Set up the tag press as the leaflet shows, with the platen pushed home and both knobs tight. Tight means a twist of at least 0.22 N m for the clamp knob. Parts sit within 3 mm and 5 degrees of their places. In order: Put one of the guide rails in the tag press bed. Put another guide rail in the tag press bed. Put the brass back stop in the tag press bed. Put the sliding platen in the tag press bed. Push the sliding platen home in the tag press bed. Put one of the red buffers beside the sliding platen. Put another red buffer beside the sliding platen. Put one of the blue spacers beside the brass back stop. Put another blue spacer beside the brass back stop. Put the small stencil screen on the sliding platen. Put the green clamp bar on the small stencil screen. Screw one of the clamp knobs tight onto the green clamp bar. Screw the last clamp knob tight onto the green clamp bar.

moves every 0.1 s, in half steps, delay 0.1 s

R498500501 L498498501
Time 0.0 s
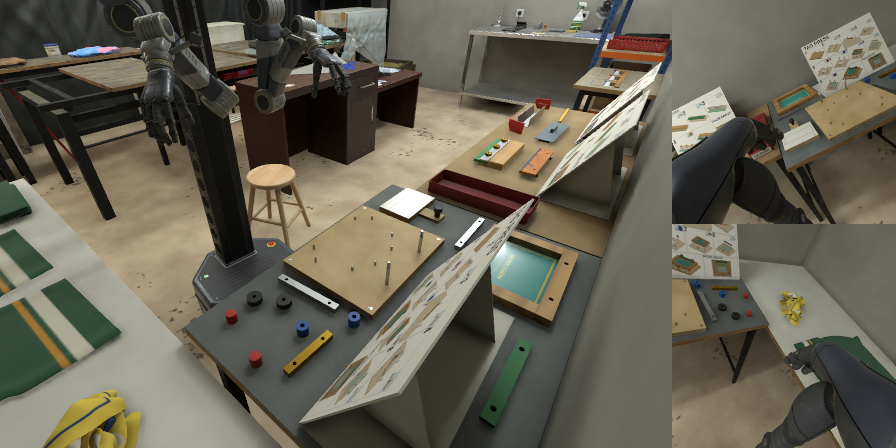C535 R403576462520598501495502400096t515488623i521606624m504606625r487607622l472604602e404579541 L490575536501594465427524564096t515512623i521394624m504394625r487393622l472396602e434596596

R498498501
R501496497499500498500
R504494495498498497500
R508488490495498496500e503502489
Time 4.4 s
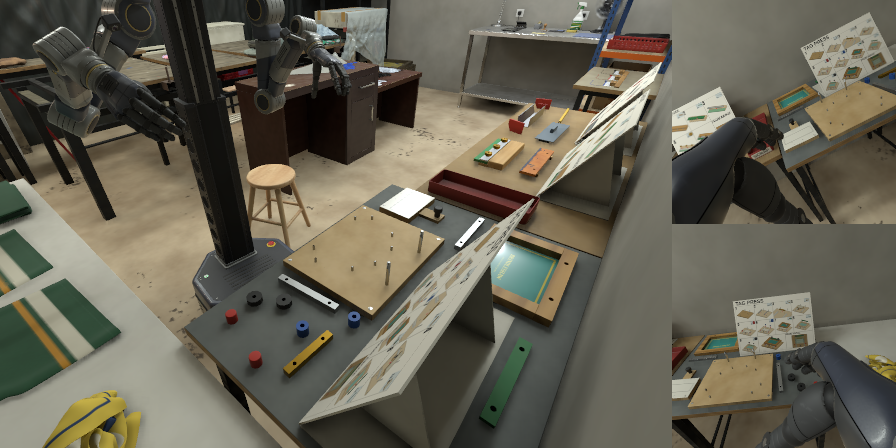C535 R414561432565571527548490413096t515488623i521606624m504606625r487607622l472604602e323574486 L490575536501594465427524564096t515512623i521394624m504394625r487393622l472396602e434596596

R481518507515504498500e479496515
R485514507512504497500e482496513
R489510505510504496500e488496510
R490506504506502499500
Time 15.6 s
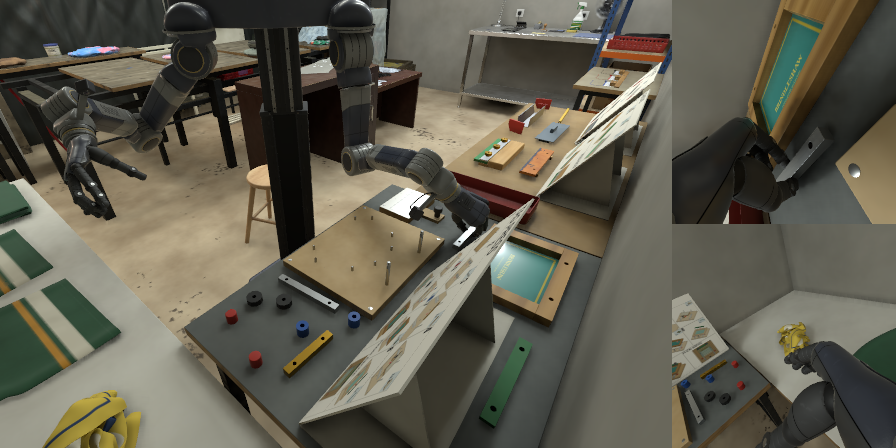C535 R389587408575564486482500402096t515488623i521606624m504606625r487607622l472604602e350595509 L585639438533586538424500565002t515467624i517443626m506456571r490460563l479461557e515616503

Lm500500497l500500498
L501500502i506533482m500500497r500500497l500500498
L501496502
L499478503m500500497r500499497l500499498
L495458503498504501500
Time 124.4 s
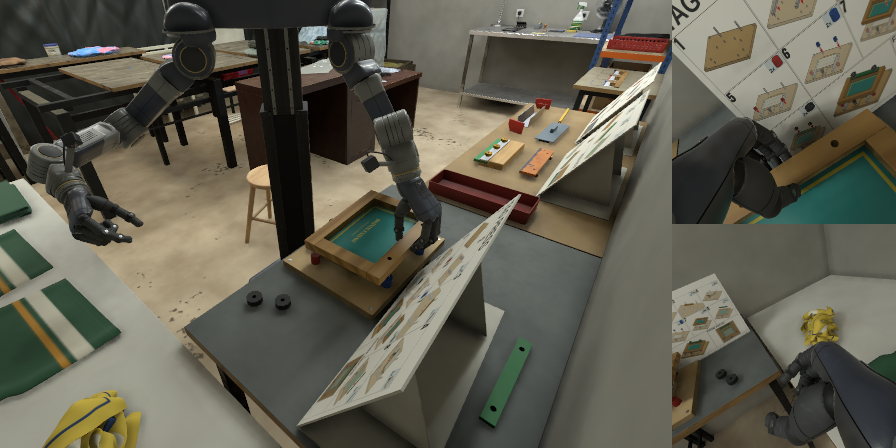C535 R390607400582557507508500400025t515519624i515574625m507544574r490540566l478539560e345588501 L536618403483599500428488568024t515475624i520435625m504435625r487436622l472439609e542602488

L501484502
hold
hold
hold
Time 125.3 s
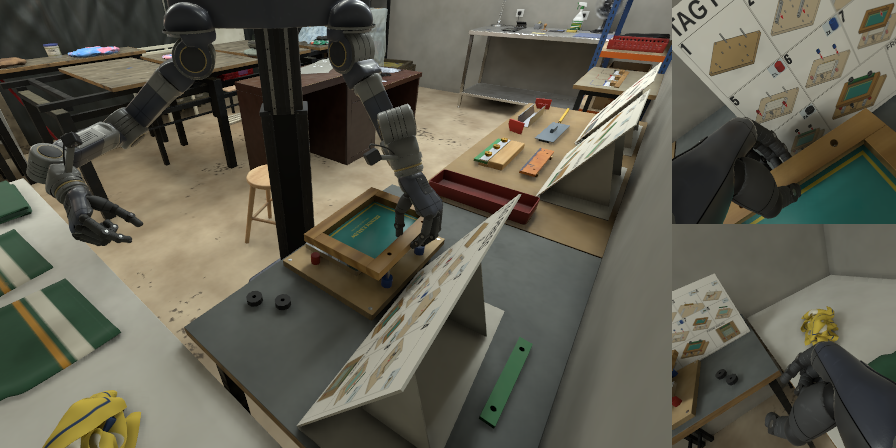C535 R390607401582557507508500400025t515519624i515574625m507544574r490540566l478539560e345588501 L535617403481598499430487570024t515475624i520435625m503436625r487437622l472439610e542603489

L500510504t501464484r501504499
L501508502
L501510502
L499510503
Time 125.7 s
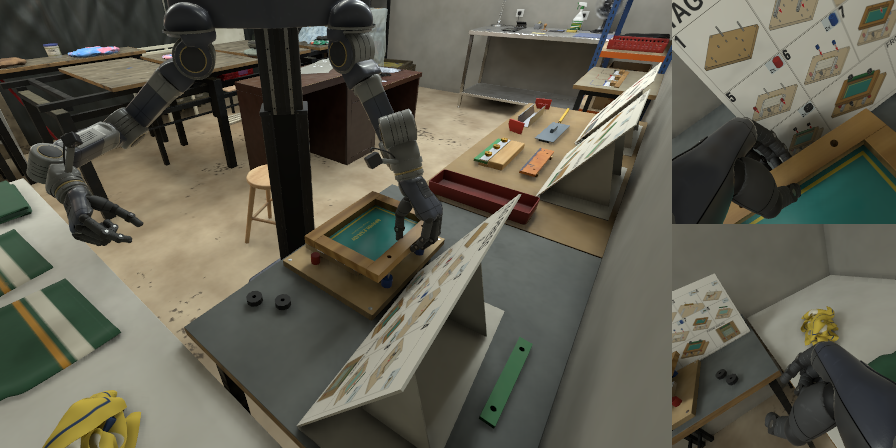C535 R390607401582557507508500400025t515519624i515574625m507544574r490540566l478539560e345588501 L536619403480598498430488570024t515475624i520435625m503435625r487436622l472439610e542604490

L499508503
L501508502
L502510503
L502510503
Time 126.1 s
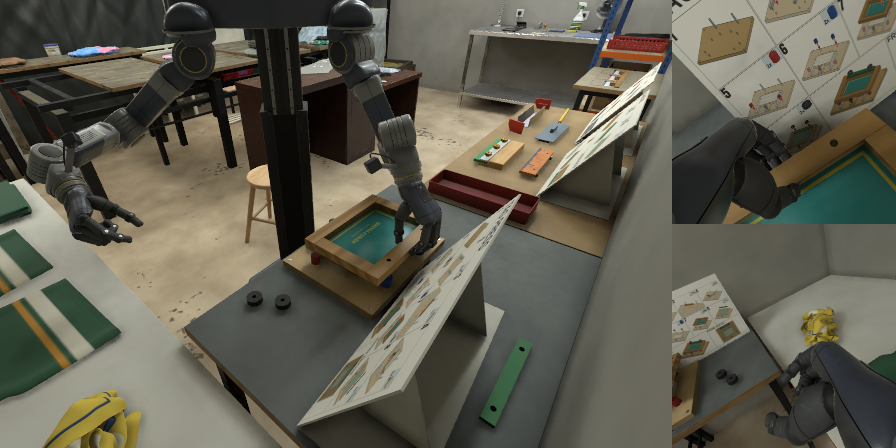C535 R390607401582557507508500400025t515519624i515574625m507544574r490540566l478539560e345588501 L535622403480598498430487570024t515475624i520435625m503435625r487436622l472439610e541605491

L501510502
L501510502501500502500
L501498502
hold
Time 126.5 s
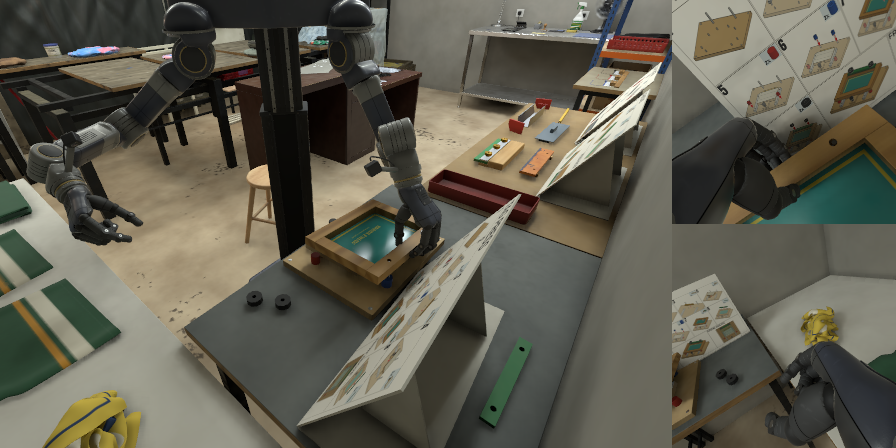C535 R390607401582557506508500400025t515519624i515574625m507544574r490540566l478539560e345588501 L536623403480598497430488570024t514475624i520435625m503435625r487436622l472439610e540605492

hold
hold
hold
hold
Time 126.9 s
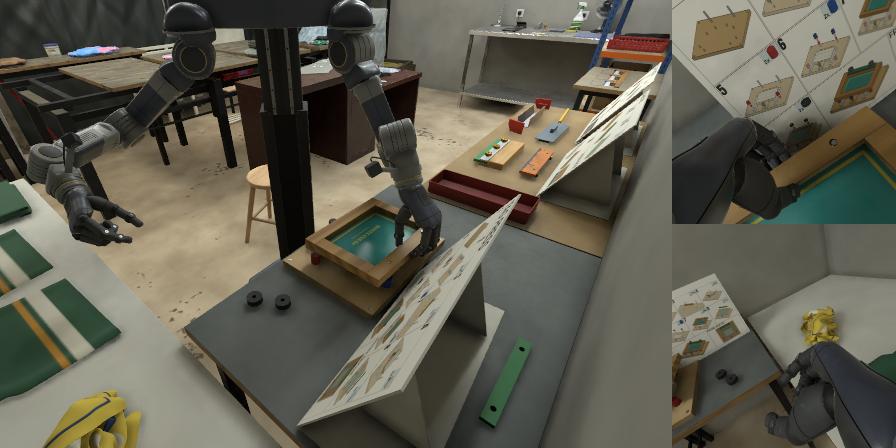C535 R390607400582557507508500400025t515519624i515574625m507544574r490540566l478539560e345588501 L536623403480598498430487570024t514475624i520435625m503435626r487436622l472439610e540605492

L499486503
L499478503
L499472503
L501472502
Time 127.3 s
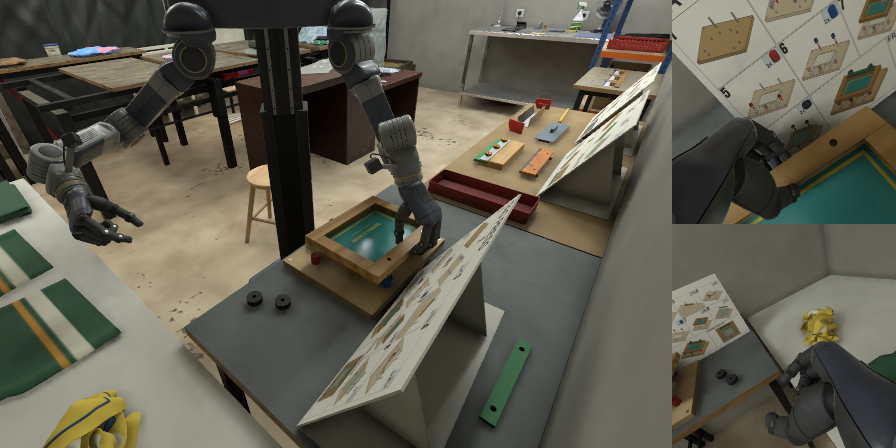C535 R390607400582557507508500400025t515519624i515574625m507544574r490540566l478539560e345588501 L536621403480598498430487570024t514475624i520435625m503435626r487436622l472439610e541605491

L502474503
L500478504
L501486502
hold
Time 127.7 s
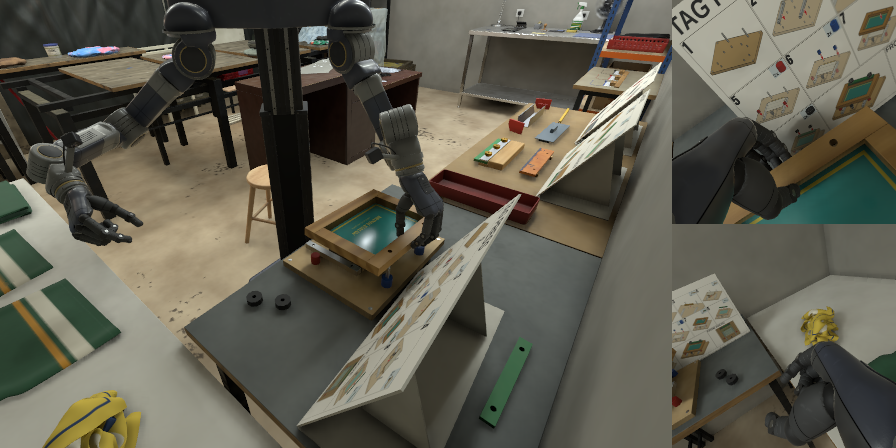C535 R390607401582557507508500400025t515519624i515574625m507544574r490540566l478539560e345588501 L536616403480598498430487570024t514475624i520435625m503435626r487436622l472439610e542603489

L501498502t502464486i500519494m501509497r500504499
hold
hold
L499500503503498498500
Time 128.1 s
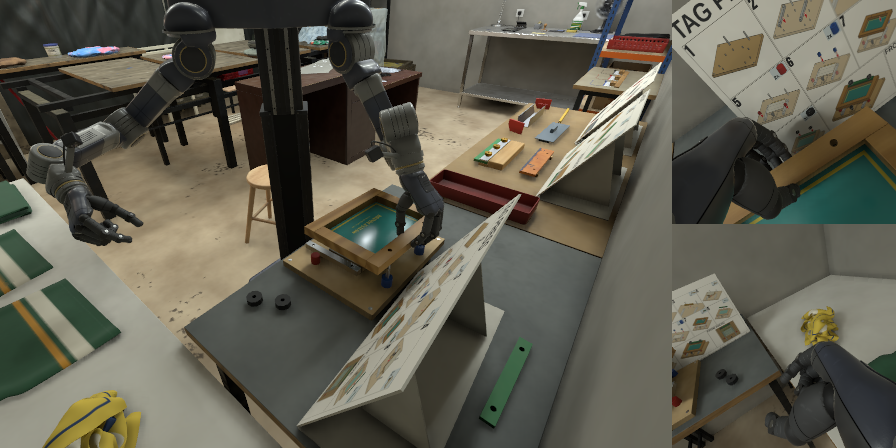C535 R390607401582557507508500400025t515519624i515574625m507544574r490540566l478539560e345588501 L536615403480598498430487570024t514475624i521435625m504435626r487436622l472439610e542603489

L498502501506498494500
L498504501506498494500
L499508503
L499510503502500499500
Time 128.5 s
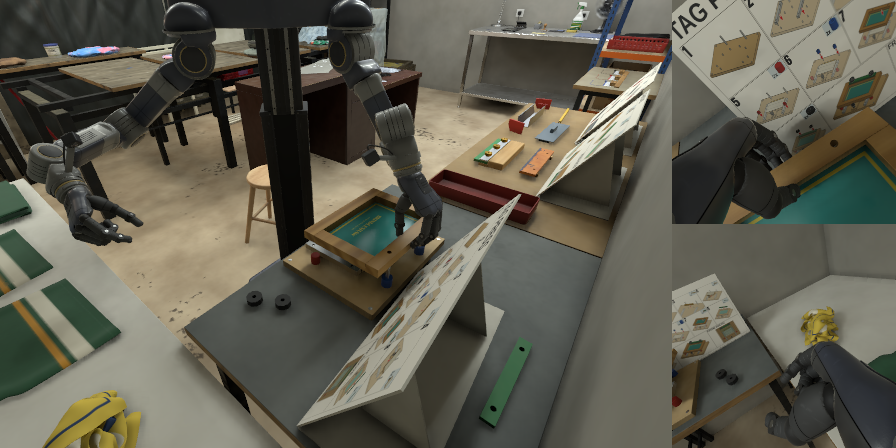C535 R390607401582557507508500400025t515519624i515574625m507544574r490540566l478539560e345588501 L535616403483599500429488569024t514475624i521435625m504435626r487436622l472439610e542602487

L501510502
L501510502
L501510502
L501508502
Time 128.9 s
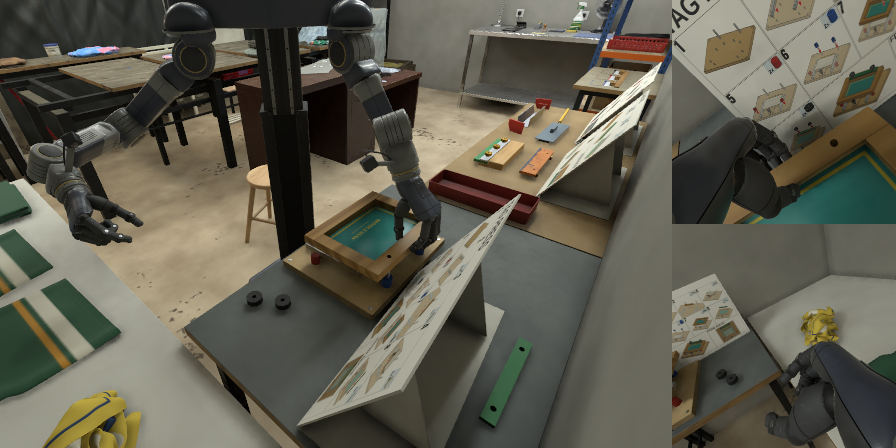C535 R390607401582557507508500400025t515519624i515574625m507544574r490540566l478539560e345588501 L535619403484599501429488569024t514475624i521435626m504435626r487436622l472440610e541603488

L500508504
L500508504
L501510502
L501510502
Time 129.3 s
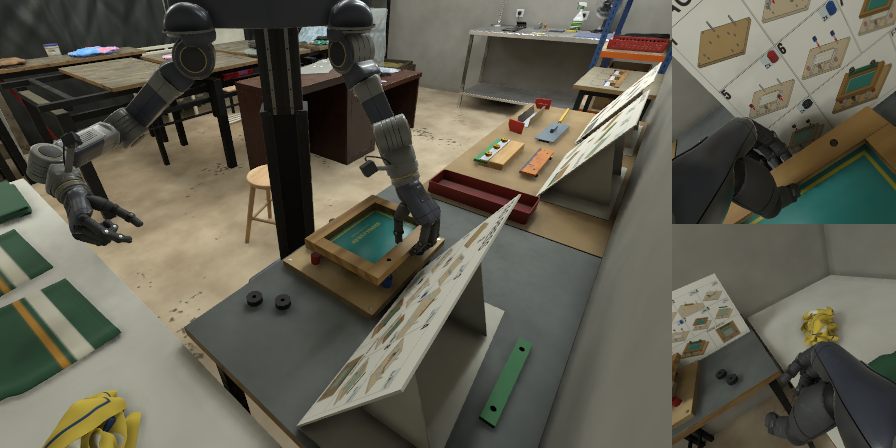C535 R390607401582557507508500400025t515519624i515574625m507544574r490540566l478539560e345588501 L535621403484599500428488569024t514474624i521435626m504435626r487436622l472440610e540604489

L499510503
L499510503
L499512503
L501508502
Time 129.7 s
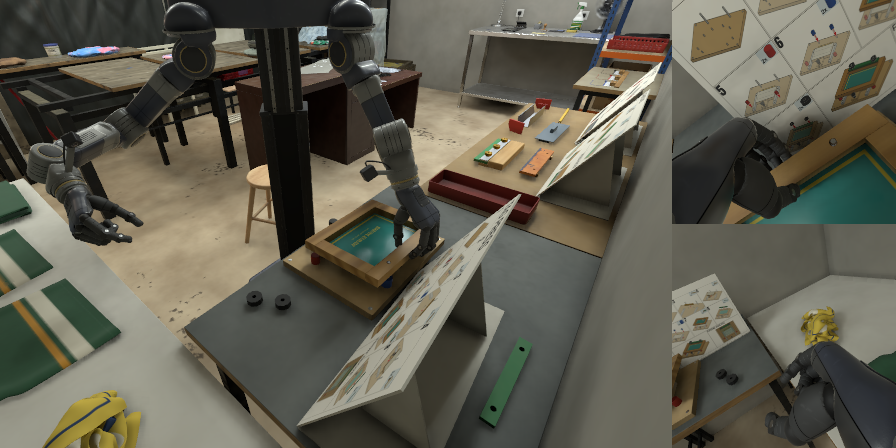C535 R390607401582557507508500400025t515519624i515574625m507544574r490540566l478539560e345588501 L535624403484599500428488569024t514474624i521435626m504435626r487436622l472440610e540605490

L499508503
L499508503
L499510503t503465485m500510495l500499500
L501510502
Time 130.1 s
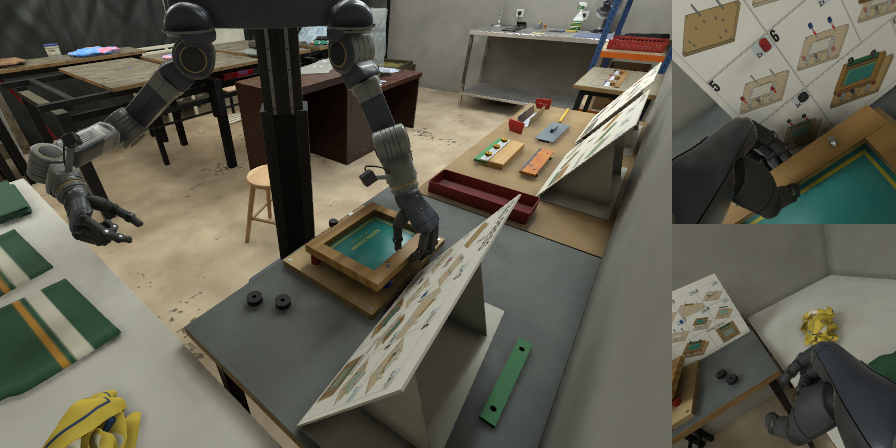C535 R390607401582557507508500400025t515519624i515574625m507544574r490540566l478539560e345588501 L535626403484599500428488569024t514474624i521435626m504435626r487436622l472440610e539606491

L501506502
hold
Ll500501499
hold
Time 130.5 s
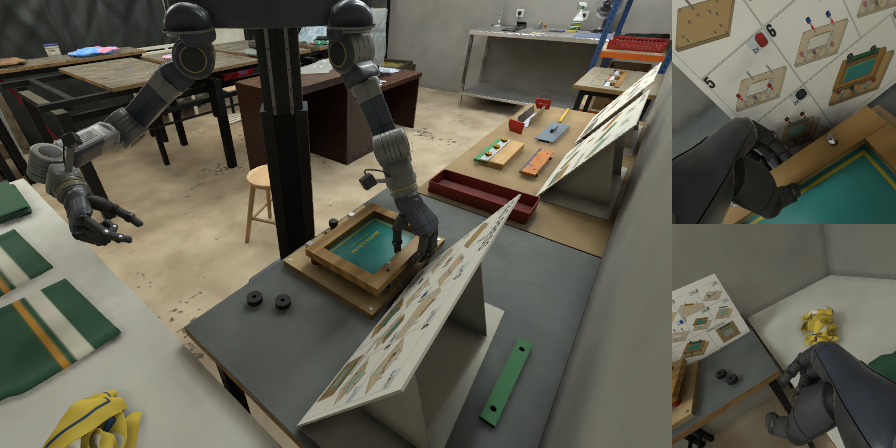C535 R390607401582557507508500400025t515519624i515574625m507544574r490540566l478539560e345588501 L535628403484599501429488569024t515474624i521435626m504435625r487436622l472439609e539606492

L501500502500500500500t502468488i500517494m501509497
Lt501485496i500508498m500504499r500502500
Lt500501500i500499500m500499500r500499500l500499501
Lt500502500i499498500m500498500r500498500l500497501
Lt500502500i500497500m500497500r500497500l500496501
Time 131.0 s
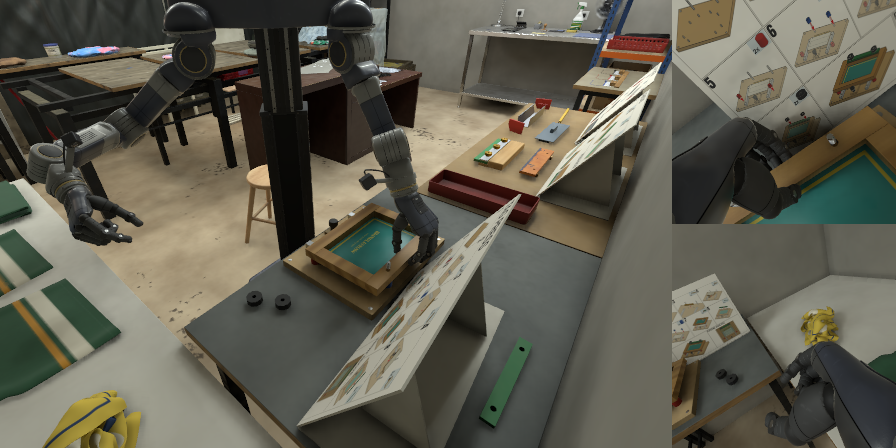C535 R390607401582557507508500400025t515519624i515574625m507544574r490540566l478539560e345588501 L535628403485599500428489569027t515476624i522434626m504434625r487436622l472439609e539606492

Lt500503500i500496500m500496500r500496500l500495500
Lt500508500i500491500m500491500r500490500l499487500
Lt500511500i500488500m500488500r501489500l499483500
Lt500508500r501489499l500486500
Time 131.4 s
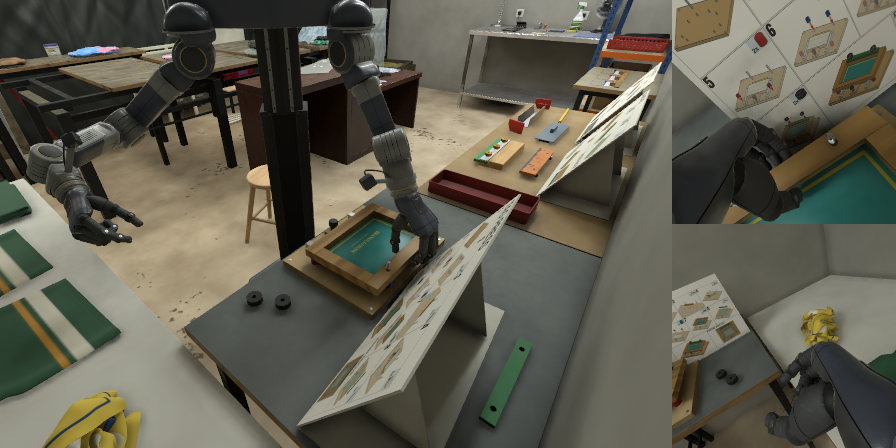C535 R390607401582557507508500400025t515519624i515574625m507544574r490540566l478539560e345588501 L535628403485599501429488569039t515482624i521427626m504427625r487428622l472429610e539606492

Lr501493499l501492499
hold
Lt500499500
Lt500499500l500499500
hold
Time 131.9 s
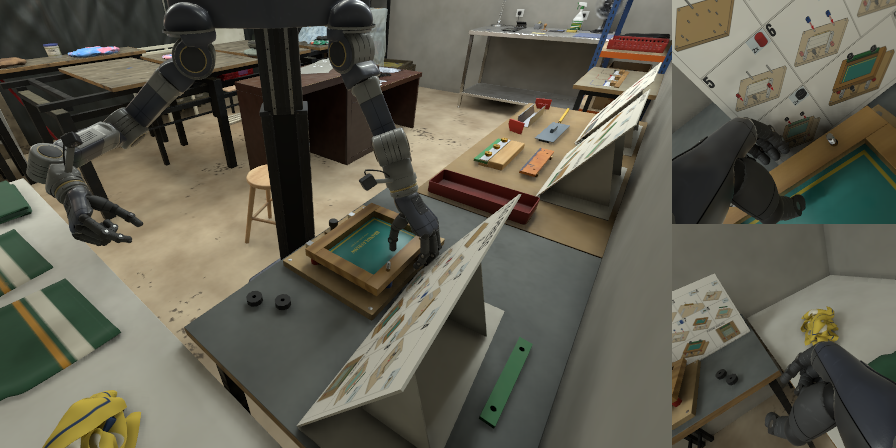C535 R390607401582557507508500400025t515519624i515574625m507544574r490540566l478539560e345588501 L535628403485599501429488569052t515487624i522420626m504420625r488419621l472417609e539606492

L499496503
L499482503e510492494
L498466504e515486486
L481452514
L455446530
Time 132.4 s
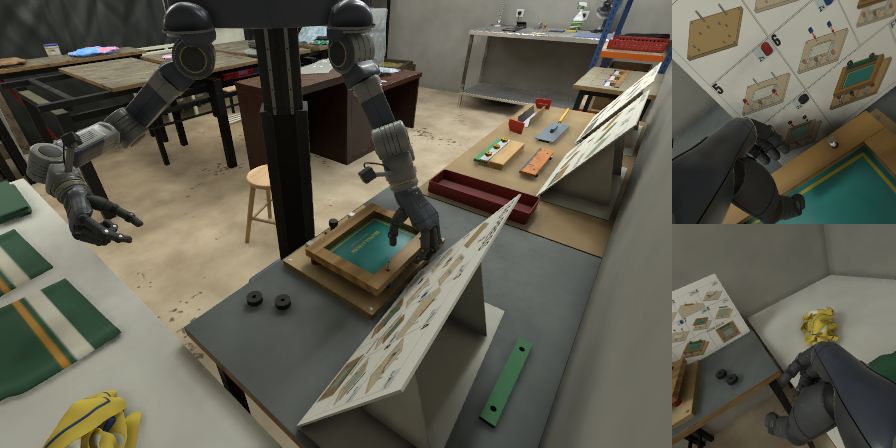C535 R390607401582557507508500400025t515519624i515574625m507544574r490540566l478539560e345588501 L535623403485599501428488569052t515487624i522420626m504420625r488419621l472417609e540605491

L438448541
L430456544
L441468537
L459478528
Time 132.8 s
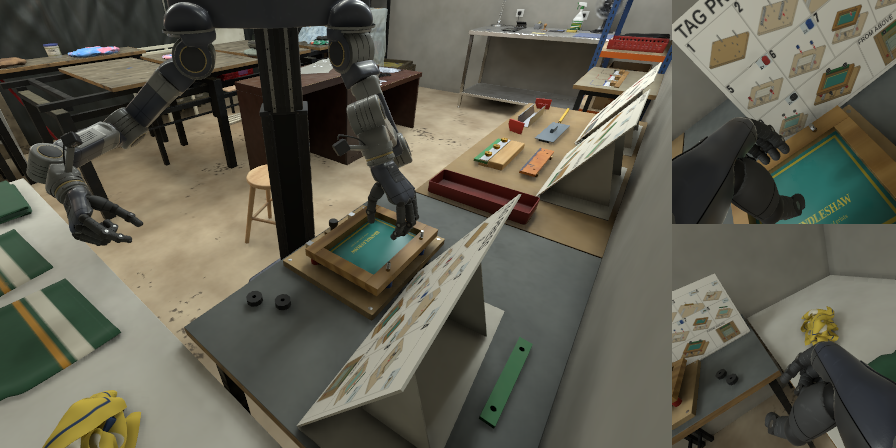C535 R390607401582557507508500400025t515519624i515574625m507544574r490540566l478539560e345588501 L521613411485599500428489569052t515487624i522420626m504420625r488419621l472417609e538604488

L479488515
L493496507
hold
hold
hold
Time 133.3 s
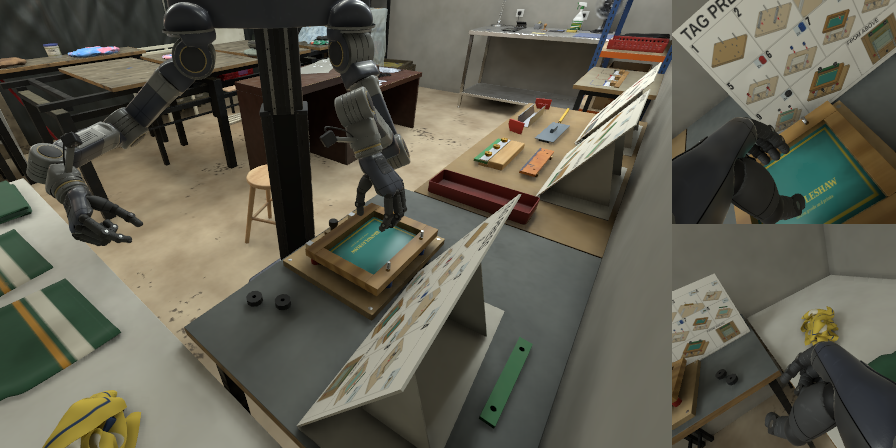C535 R390607401582557507508500400025t515519624i515574625m507544574r490540566l478539560e345588501 L517611414485599501428488569052t515487624i522420626m504420625r488419621l472417609e537604486

B505501500
B516502500
L503500498 B530504500
B540505500
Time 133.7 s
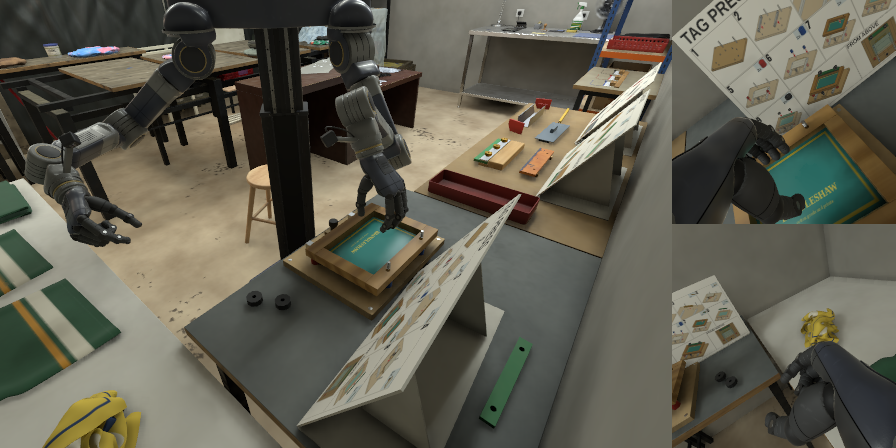C535 R390607397582557506508499400025t515519624i515574625m507544574r490540566l478539560e345588498 L517610411485599500429489569052t515487624i522420626m504420625r488419621l472417609e537604483

B543506500
B540506500
B531505499
B518502499
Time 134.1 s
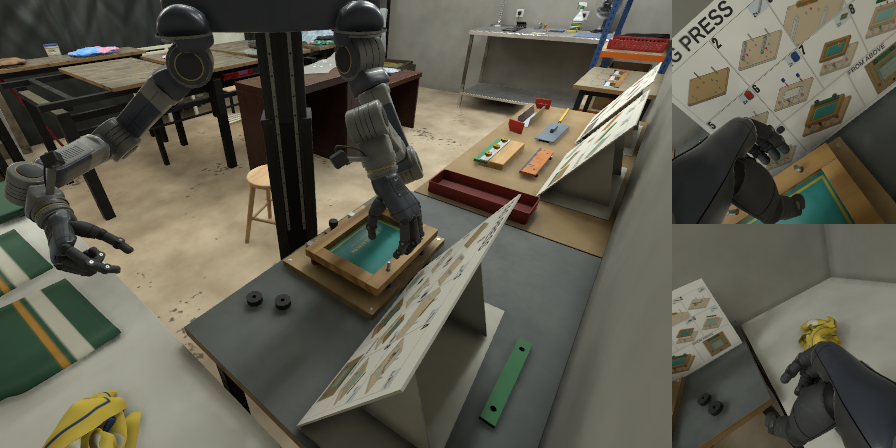C535 R395608377582557507508500400025t515519624i515574625m507544574r490540566l478539560e349588480 L522611390484599501429488569052t515487624i522420626m504420625r488419621l472417609e541604466

hold
hold
hold
hold
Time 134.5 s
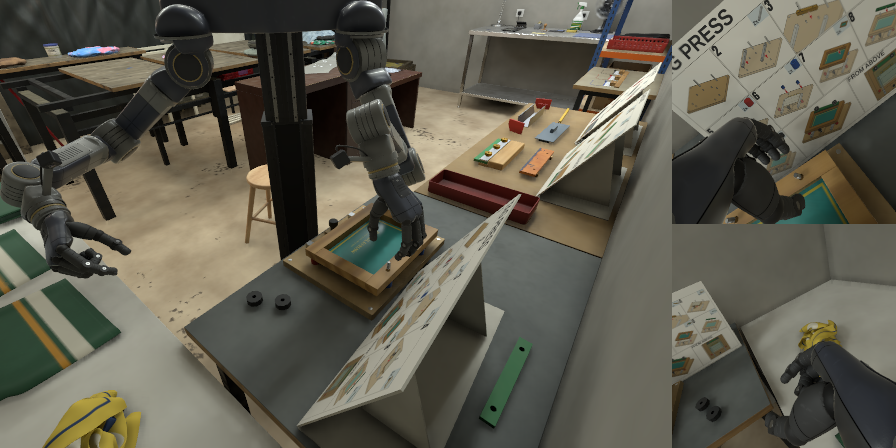C535 R395607377582557506508499400025t515519624i515574625m507544574r490540566l478539560e350589477 L522610390485599500429489569052t515487624i522420626m504420625r488419621l472417609e542604462

hold
hold
hold
hold
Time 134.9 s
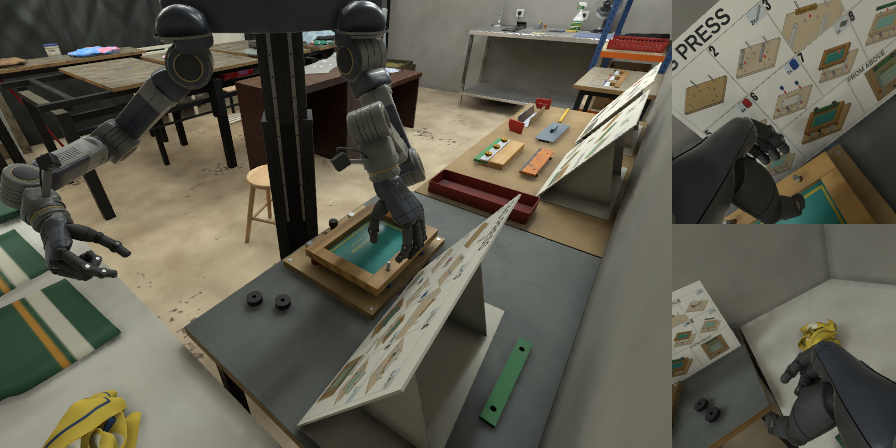C535 R395608376582557507508500400025t515519624i515574625m507544574r490540566l478539560e350588476 L522611389484599501429488569052t515487624i522420626m504420625r488419621l472417609e542604462

hold
L501500502
Lt500501500i499499500
Lt500505501i498493501m500508497r500505499l500501500
